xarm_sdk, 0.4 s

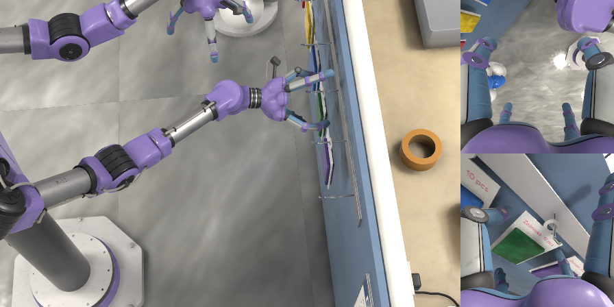R 918 -241 85, 86 -46 -22, -47 -88 0, 130, tips 0 -75 179, 143 0 160, 0 74 179, -144 0 160. L 736 48 264, 0 0 -100, -41 -91 0, 195, tips 0 110 179, 110 0 179, 0 -110 179, -110 0 179. Camera 258 -1034 1897, 18 39 -90, 85 -52 -6
right.set_servo_cartesian([917.6, -240.7, 84.6, -179.8, -77.1, -28.1])
right.set_gripper_position(565)
right.move_thumb(0.0, -75.1, 179.0)
right.move_index(143.5, 0.0, 159.9)
right.move_middle(0.0, 74.4, 179.0)
right.move_ring(-143.5, 0.0, 159.8)
left.set_servo_cartesian([735.8, 47.6, 263.7, -180.0, 0.0, -24.2])
left.set_gripper_position(850)
left.move_thumb(0.0, 109.8, 178.8)
left.move_index(109.9, 0.0, 178.8)
left.move_middle(0.0, -109.9, 178.8)
left.move_ring(-109.9, 0.0, 178.8)

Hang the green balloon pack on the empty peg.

right.set_servo_cartesian([919.3, -240.8, 84.1, -179.9, -77.1, -28.6])
right.set_gripper_position(567)
right.move_thumb(0.0, -74.9, 179.0)
right.move_index(146.4, 0.0, 157.1)
right.move_middle(0.0, 74.7, 179.0)
right.move_ring(-146.4, 0.0, 157.1)
left.set_servo_cartesian([735.8, 47.8, 263.7, -180.0, 0.0, -24.2])
